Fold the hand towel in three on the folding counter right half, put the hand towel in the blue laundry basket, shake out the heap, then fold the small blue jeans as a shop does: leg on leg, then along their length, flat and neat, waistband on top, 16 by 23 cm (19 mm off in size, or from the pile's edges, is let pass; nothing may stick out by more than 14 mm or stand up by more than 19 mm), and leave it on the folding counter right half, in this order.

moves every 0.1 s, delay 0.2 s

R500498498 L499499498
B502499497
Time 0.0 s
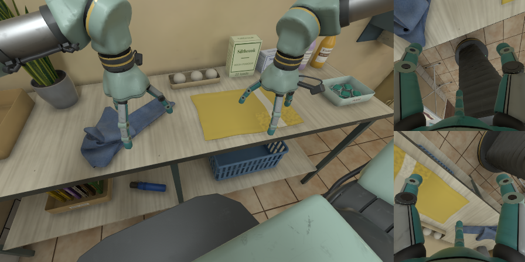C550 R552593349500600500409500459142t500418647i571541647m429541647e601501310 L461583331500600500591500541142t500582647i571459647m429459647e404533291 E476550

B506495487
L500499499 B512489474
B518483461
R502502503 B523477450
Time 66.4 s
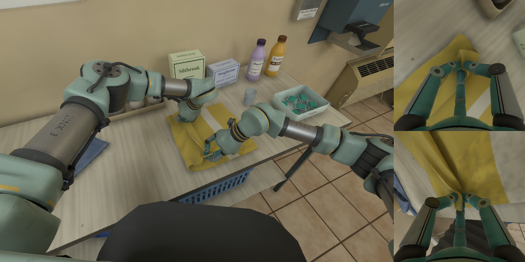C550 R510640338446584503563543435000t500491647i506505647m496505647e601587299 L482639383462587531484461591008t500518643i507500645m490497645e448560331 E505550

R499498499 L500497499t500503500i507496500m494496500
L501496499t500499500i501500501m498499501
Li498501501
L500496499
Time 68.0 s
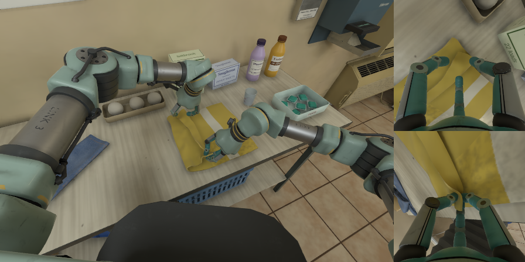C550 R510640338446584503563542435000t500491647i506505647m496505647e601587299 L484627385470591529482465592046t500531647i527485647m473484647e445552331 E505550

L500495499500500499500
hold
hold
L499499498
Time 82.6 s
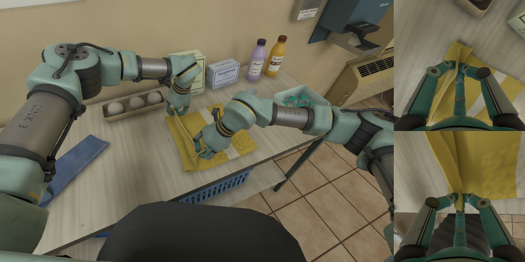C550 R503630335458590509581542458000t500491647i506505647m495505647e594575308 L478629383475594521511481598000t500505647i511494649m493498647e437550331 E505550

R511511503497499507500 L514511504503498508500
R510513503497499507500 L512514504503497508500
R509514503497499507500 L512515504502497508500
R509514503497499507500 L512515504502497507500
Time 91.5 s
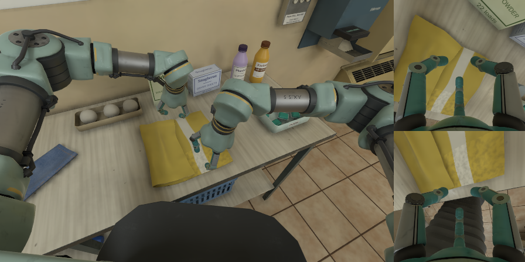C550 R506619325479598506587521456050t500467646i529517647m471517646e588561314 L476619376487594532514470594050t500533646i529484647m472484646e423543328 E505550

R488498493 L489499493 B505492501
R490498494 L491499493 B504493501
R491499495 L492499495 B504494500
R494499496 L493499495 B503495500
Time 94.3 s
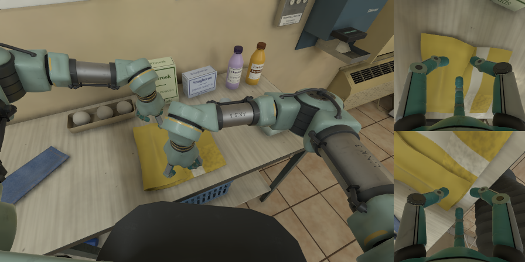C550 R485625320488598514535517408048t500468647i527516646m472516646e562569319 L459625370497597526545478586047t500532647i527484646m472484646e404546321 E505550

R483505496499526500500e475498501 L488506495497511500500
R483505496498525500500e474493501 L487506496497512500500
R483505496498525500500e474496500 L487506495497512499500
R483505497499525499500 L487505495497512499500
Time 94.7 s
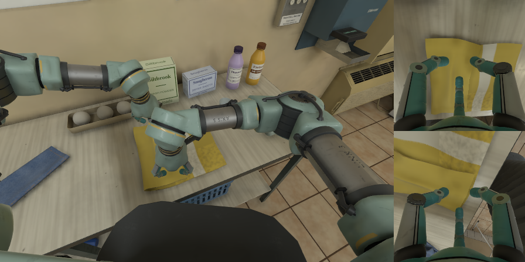C550 R479627319493599515507515401048t500468647i527516646m472516646e554570320 L455627369500597523556481581048t500532647i527484646m472484646e400547319 E505550

R483506496499526499500e473500498 L488505495497512500500
R483506496499526499500e474501497 L488505495497512500500
R483505497499526500500e475503496 L488505496497512500500
R483505497498525500500e476505495 L487505496497512500500
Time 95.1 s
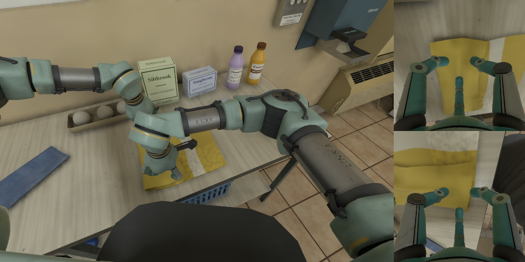C550 R474629318498599515480514403048t500468647i527516646m472516646e545569319 L451629367504598519566484573048t500532647i527484646m472484646e396548316 E505550

R483506496498525500500e475503495 L487505496497512500500
R483506496499525500500e475501495 L487505495497511500500
R483506496499526500500 L487505495497511500500
R483505497499526500500 L488505495497511500500
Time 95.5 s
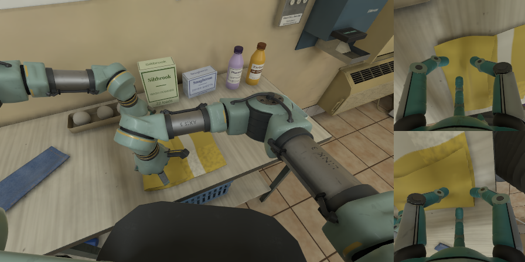C550 R468632317502599512453512412048t500468647i527516646m472516646e538570318 L446632366506599515576486564048t500532647i527484646m472484646e393549315 E505550

R483505497499526500500 L488505496497512500500
R483505497498525499500e476503492 L488505496497512500500
R483505496498525500500e475502492 L487505496497512500500
R483505496499525500500 L487505496497512500500
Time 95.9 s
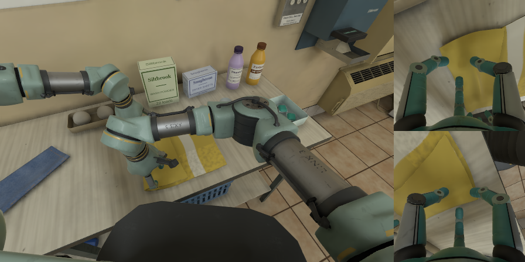C550 R463634317506599510430511429048t500468647i527516646m472516646e530572316 L442634365508599510583488554048t500532647i527484646m472484646e391549313 E505550

R483505497499526500500 L487505495497512500500
R484505496499524500500 L489505495497511500500
R489503497499518500500 L492503496498508500500
hold
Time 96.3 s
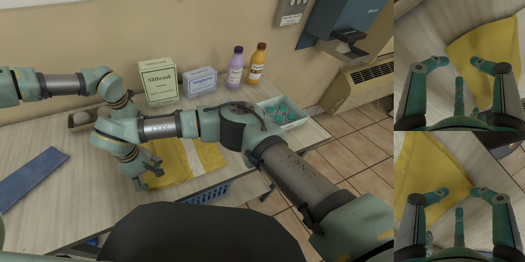C550 R457636316509599506413511451048t500468647i527516646m472516646e523573314 L438636364509599506590489543048t500532647i527484646m472484646e390550312 E505550

hold
hold
R501499499
hold
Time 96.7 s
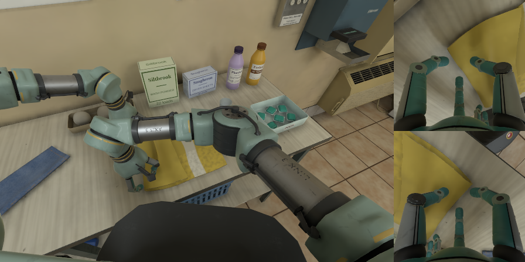C550 R455637315510599504408510462048t500468647i527516646m472516646e520574312 L436637364509599504592490538048t500532647i527484646m472484646e389551311 E505550

hold
hold
R502499499 L502499499
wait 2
R502499499
hold
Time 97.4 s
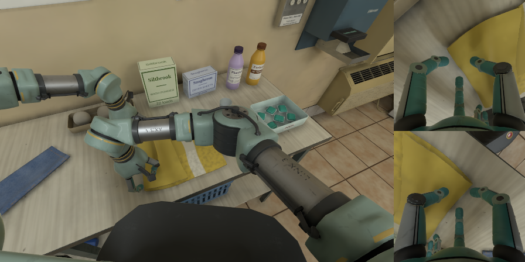C550 R455637316509599504408510462048t500468647i527516646m472516646e520574312 L437637364509599504592490538048t500532647i527484646m472484646e389551311 E505550

hold
R500503499500504500500 L501503499
R500508500501508500500e497503498 L501508498
R499512500501511500500e495504497 L501512498
R499513500501511500500e496504497 L501512498
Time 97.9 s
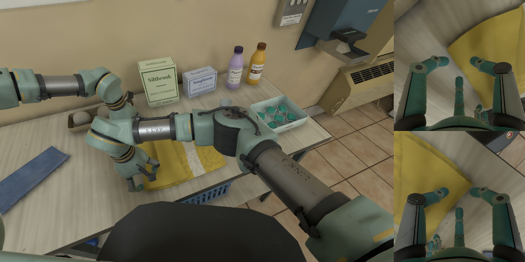C550 R455638316510599504408510463048t500468647i527516646m472516646e520575312 L437638364509599504592490538048t500532647i527484646m472484646e389551312 E505550

R499510500501508501500 L501510498
R500508499 L501507498
R501505499 L501505498
R501504499500501500500 L501504499
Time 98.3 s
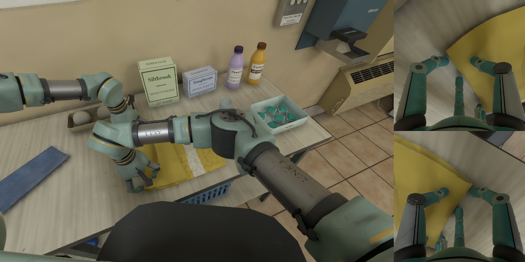C550 R454642316510599504404511474048t500468647i527516646m472516646e519576311 L437642363509599504592490538048t500532647i527484646m472484646e390553312 E505550

R501504499 L501504499
R501504499 L501504499
hold
hold
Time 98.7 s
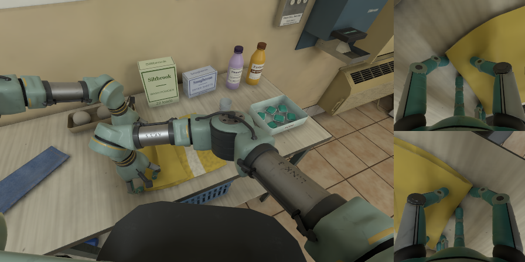C550 R454644316510599504404510475048t500468647i527516646m472516646e519577311 L437644364509599504592490538047t500532647i527484646m472484646e390554312 E505550

hold
R502501499t500506500i497498501m504498501 L501501499t500495500i496502500m504502500
R504501500 L503501500
R505501500m504498500 L504501500
R505501501t500506500i496497500m505497500 L504501500t500495500i496502500m504503500
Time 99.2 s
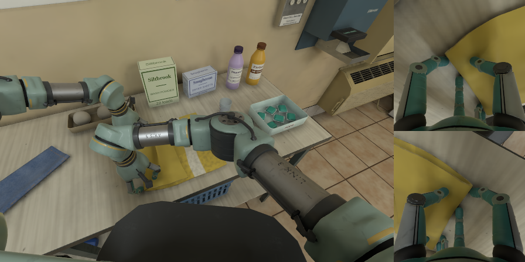C550 R454644316510599504404511475047t500469647i527516646m472516646e518577311 L437644364510599504592489538047t500531647i527484646m473484646e390555312 E505550

R505501501t500506500i496497500m505497500 L504501500t500495500i496502500
R505501501t500506500i496497500m505497500 L504501500t500495500i496502500m504503500
R505501501t500506500i496497500m505497500 L504501500t500495500i496502500m504503500
R505501501t500506499i496497500m506496499 Lt500495500i496503500m504503500
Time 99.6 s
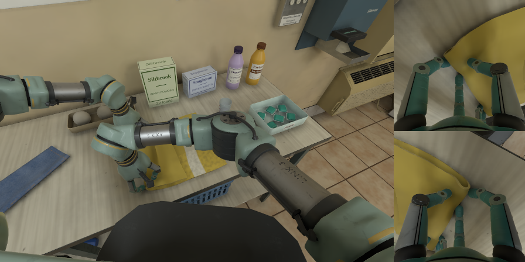C550 R455644317510599504404511475036t500475647i523514647m477513647e519577311 L438644364510599504592489538036t500525646i522487646m477487646e391555313 E505550

R505501501t500501499i496497500m506496499 L503501500i496503500m505503500
R505502501i496496500m506496499 L504501500t500495500i496503500m505503500
R505501501i496496500m505497500 L504501500t500501500i496503500m505503499
R505501501i496496500m505497500 L505501500t500501500i496503500m506504499
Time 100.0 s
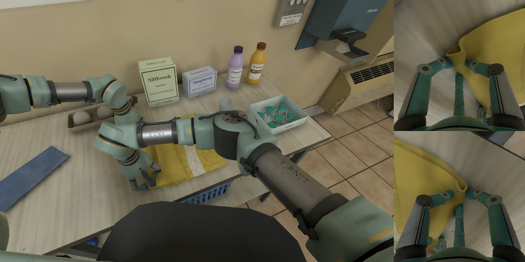C550 R457644317510599504404511475026t500480647i518512647m482511647e520577312 L439644365510599504592489538027t500521647i518489647m480488647e392555314 E505550

R506501502i496496500m506497500 L505502500i495503500
R507501501t500498501i495497500m506496499 L505501500i495503499m506504499
R507501501i495497500m506496499 L505501500i494503499m506504499
R507501501i494497500m507495499 L505501500i494504499m502502499
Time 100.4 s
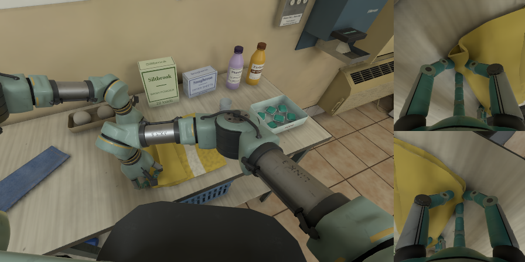C550 R458644318510599504404510475019t500480646i514508647m486509648e522577312 L440644365510599504592489539022t500520646i515491647m483489647e393555315 E505550

Ri494496499m502498499 Li494504499
Ri493496499 L503502500i496502498m504503498
Ri492496498 Lt500489495i483510489m518511490
Ri492496498 Lt500478488i471517477m531518478
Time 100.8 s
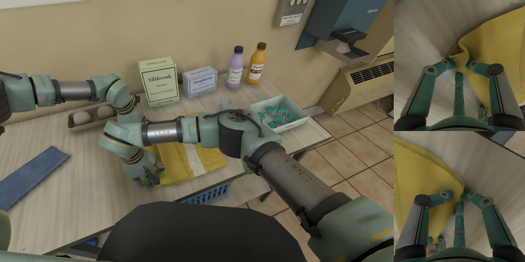C550 R459644319509599504404510475016t500479646i511506648m488507648e523577313 L441644366510599504592490538021t500520646i513493648m483490648e394555315 E505550

Ri492496498 Lt500471483i464521467m538522468
Rt500504498i491495494m510495495 Lt500475485i467520470m535518471
Rt500516493i477487483m524487485 Lt500479488i470520471
Rt500527485i467481468m535481471
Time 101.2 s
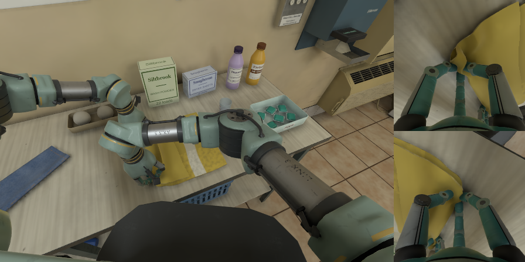C550 R459644319510599504404510475014t500478646i507504648m487507648e523577313 L442644365510599504592490538008t500513642i507494645m487496645e394555315 E505550

Rt500529483i465481465m535481468
Ri467483467m528483473
Rt500526484m527484474
hold
